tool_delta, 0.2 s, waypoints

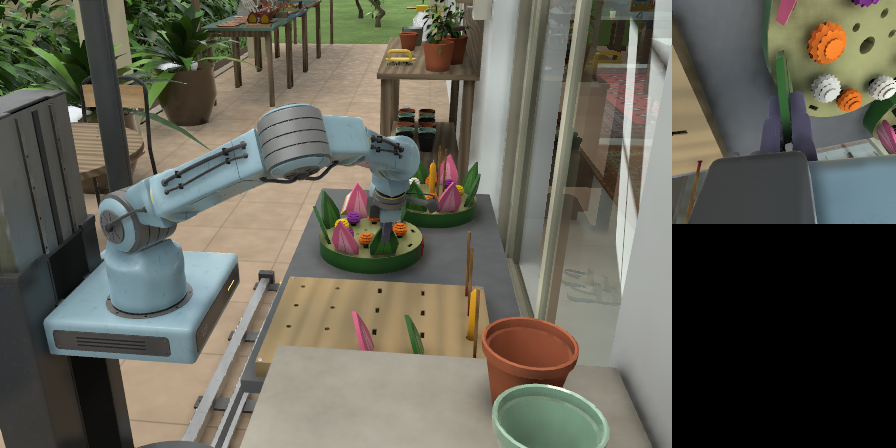R 99 565 1234, -5 96 26, -19 -27 94, 6. Base. Camera 629, 0 40 92, 100 1 0

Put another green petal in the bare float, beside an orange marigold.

R500500500500500500514 B500500500
